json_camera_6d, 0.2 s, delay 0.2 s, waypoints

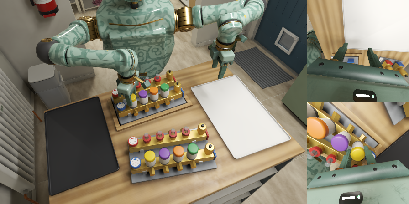R -91 -12 873, 4 63 77, -32 74 -59, 37. L 276 -136 884, 4 64 77, 16 76 -63, 60. Base. Camera 767, -4 -63 -78
{"right": {"position": [-0.091, -0.012, 0.873], "rotation": [0.945, 0.226, -0.236, -0.324, 0.742, -0.587], "gripper": 0.037}, "left": {"position": [0.276, -0.136, 0.884], "rotation": [0.985, -0.155, 0.071, 0.164, 0.755, -0.635], "gripper": 0.060}, "base": [0.000, 0.000, 0.000]}

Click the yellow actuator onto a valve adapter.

{"right": {"position": [-0.091, -0.012, 0.873], "rotation": [0.948, 0.220, -0.229, -0.315, 0.744, -0.590], "gripper": 0.045}, "left": {"position": [0.276, -0.136, 0.884], "rotation": [0.987, -0.148, 0.071, 0.159, 0.757, -0.634], "gripper": 0.060}, "base": [0.000, 0.000, 0.000]}
